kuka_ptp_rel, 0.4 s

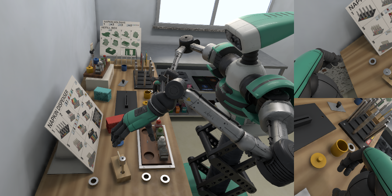R joints 102 65 -112 132 55 -104 141, 386 -288 90, 0 0 -100, 30 -95 0, 33, tips 15 23 124, 24 71 126, 6 71 125, -10 40 66, -21 39 60. L joints 88 67 -58 101 71 -82 31, 558 321 303, 0 -1 -100, -100 0 0, 96, tips 15 12 123, 21 -106 124, 4 -106 125, -13 -107 122, -28 -104 102. Torso joints 237. Base. Camera 587 791 751, -11 -84 -53, -99 8 7

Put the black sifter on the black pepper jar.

R: PTP_REL {A1 -2.52, A2 13.59, A3 -0.61, A4 -6.58, A5 -3.25, A6 5.44, A7 -4.25}
R: GRIP(32.6)
L: PTP_REL {A1 -0.12, A2 -0.02, A3 -0.07, A4 -0.08, A5 -0.04, A6 0.13, A7 -0.03}
